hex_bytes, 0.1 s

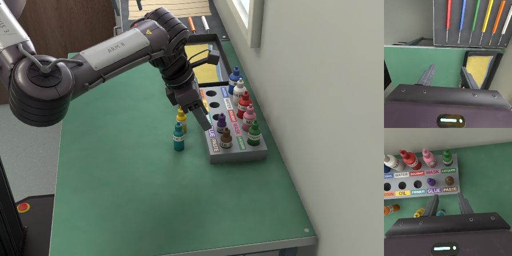R 25 697 922, 42 91 5, 13 -1 -99, 45. L -202 659 1444, 21 98 2, 97 -21 13, 60. Base. Camera 1610, 0 62 79, 100 1 0

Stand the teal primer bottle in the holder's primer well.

78D7C67C3800800800982800800800800800800745800800800
